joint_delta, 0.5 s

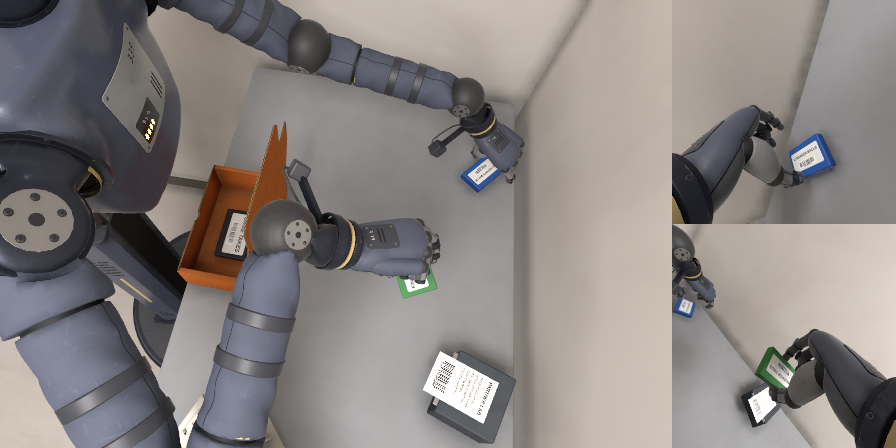R joints 50 55 -53 140 24 -85 54, 482 -180 1126, 37 -9 -92, 91 23 35, 29, tips 15 16 124, 15 75 125, 6 45 62, -10 43 56, -22 42 51. L joints 46 7 -31 46 28 -45 -34, 725 145 863, 24 25 -94, -73 68 -1, 51, tips 15 -2 125, 15 -92 126, 6 -43 74, -10 -40 66, -21 -39 60. Torso joints 800. Base. Camera 366 -398 1732, 1 41 -91, 100 2 2

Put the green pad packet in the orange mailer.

R500499500496500503499485t501522496i503478495m500500500r500499500l501499500 L504497500490502504497501t500500500i501501500m500500500r500500500l500500500 B500500500
